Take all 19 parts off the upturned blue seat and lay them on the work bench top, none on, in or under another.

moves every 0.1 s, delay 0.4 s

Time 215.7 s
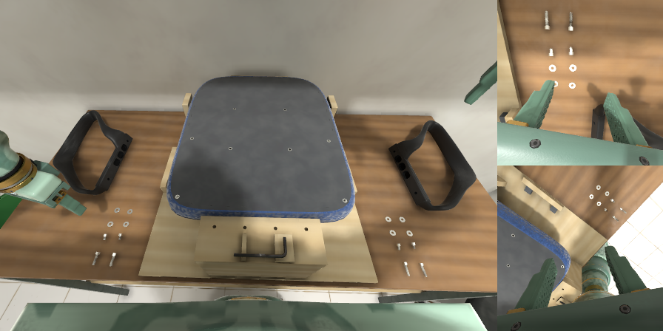C554 R584547308499600500576500436060e630513255 L393612300499600500403499525062e359539239 E500554

B489536541
B488539545
B487541547
B486543549
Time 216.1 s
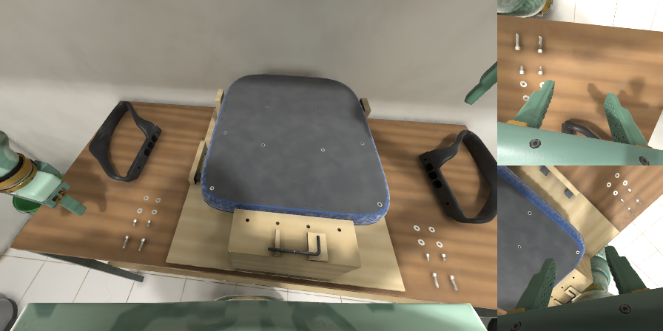C554 R584547307499600500576500436060e629513255 L393612300499600500403499525062e359539239 E500554

B485545551
B485546554
B485547555
B484549556
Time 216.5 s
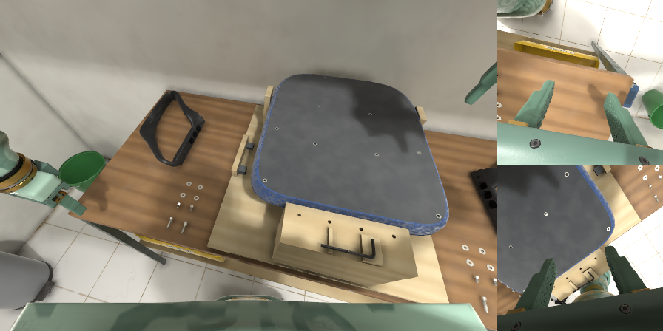C554 R584547307500600500576500436060e630513255 L394612300499600500403499525062e360539239 E500554

B484549555
B484549556
B484548556
B484548555
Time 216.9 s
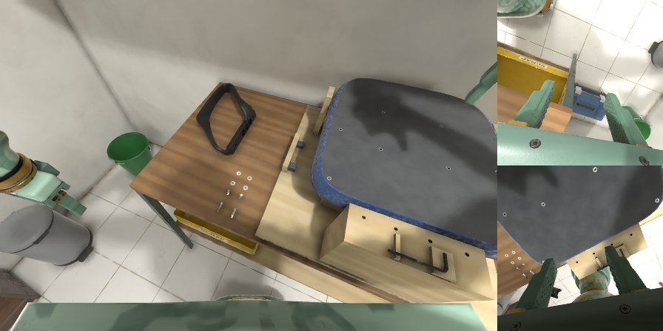C554 R584547307500600500576500436060e630513255 L394612300500600500403499525062e360539239 E500554

B485546553
B486545552
B486544551
B487542548
